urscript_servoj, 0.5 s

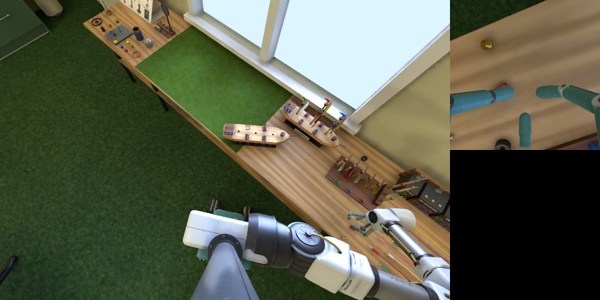R joints 52 108 -99 113 81 -43 1, 201 -645 78, 0 1 -100, 99 14 0, 32, tips 0 -22 200, 19 11 200, -19 11 200. Torso joints 476. Base. Camera 28 -1 1196, 35 8 -93, 21 -98 -1
servoj([0.9025, 1.8778, -1.7340, 1.9741, 1.4154, -0.7560, 0.0095])
rq_move(209)
set_thumb([0.000, -0.022, 0.200])
set_index([0.019, 0.011, 0.200])
set_middle([-0.019, 0.011, 0.200])
set_torso([0.476])
set_base([0.000, 0.000, 0.0000])

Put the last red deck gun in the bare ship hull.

servoj([0.8750, 1.8540, -1.7895, 1.8719, 1.4707, -0.6664, -0.0898])
set_thumb([0.000, -0.021, 0.199])
set_index([0.019, 0.012, 0.200])
set_middle([-0.019, 0.012, 0.200])
set_base([0.000, 0.000, -0.0001])
